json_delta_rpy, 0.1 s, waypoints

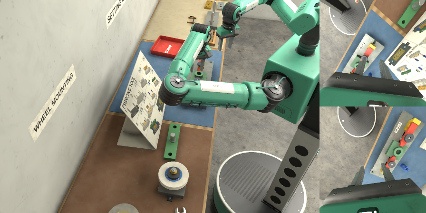R 457 -45 1117, 0 0 -100, 44 90 0, 51. L 459 205 1114, 0 -1 -100, 58 81 0, 40. Base. Camera -211 1231 2056, 47 -53 -71, -75 -67 0

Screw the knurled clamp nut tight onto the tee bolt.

{"right": {"position": {"x": -1.8, "y": -0.6, "z": -1.0}, "rotation": {"roll": -0.1, "pitch": 0.2, "yaw": 0.2}}, "left": {"position": {"x": -0.2, "y": 1.0, "z": -0.1}, "rotation": {"roll": -0.1, "pitch": -0.1, "yaw": 0.0}}}
